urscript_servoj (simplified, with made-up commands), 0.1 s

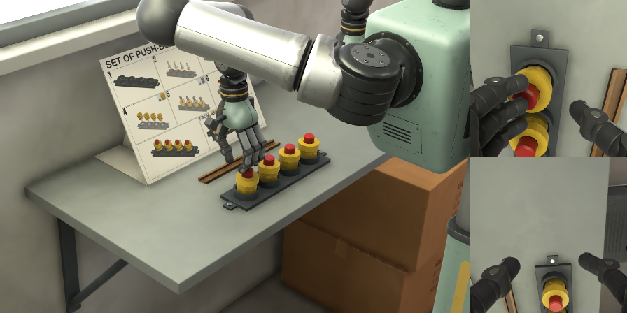R joints 122 52 -121 130 -74 11 -16, 416 -252 154, 1 0 -100, -100 -1 -1, 55, tips 0 -37 145, 23 103 129, 0 36 147, -23 100 131. L joints 104 28 -113 113 -71 12 -6, 437 112 89, -12 -1 -99, 99 1 -12, 38, tips 0 29 145, 23 -27 147, 0 -27 146, -23 -27 147. Torso joints 691. Base. Camera -557 1239 942, 58 -65 -49, -73 -68 3
right: servoj([2.1235, 0.9089, -2.1162, 2.2633, -1.2853, 0.1852, -0.2866])
right: rq_move(144)
right: set_thumb([0.000, -0.037, 0.145])
right: set_index([0.023, 0.103, 0.129])
right: set_middle([0.000, 0.036, 0.147])
right: set_ring([-0.023, 0.100, 0.131])
left: servoj([1.8090, 0.4822, -1.9688, 1.9635, -1.2340, 0.2046, -0.1098])
left: rq_move(177)
left: set_thumb([0.000, 0.029, 0.145])
left: set_index([0.023, -0.027, 0.147])
left: set_middle([0.000, -0.027, 0.146])
left: set_ring([-0.023, -0.027, 0.147])
set_torso([0.691])
set_base([0.000, 0.000, 0.0000])

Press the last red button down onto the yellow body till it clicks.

right: servoj([2.1272, 0.9102, -2.1143, 2.2674, -1.2875, 0.1875, -0.2835])
right: rq_move(143)
right: set_thumb([0.000, -0.038, 0.145])
right: set_index([0.023, 0.102, 0.129])
right: set_ring([-0.023, 0.104, 0.128])
left: servoj([1.8403, 0.5142, -1.9662, 2.0076, -1.2423, 0.2048, -0.0993])
left: rq_move(138)
left: set_thumb([0.000, 0.037, 0.145])
left: set_index([0.023, -0.036, 0.147])
left: set_middle([0.000, -0.040, 0.148])
left: set_ring([-0.023, -0.036, 0.147])
set_base([0.000, 0.000, -0.0001])
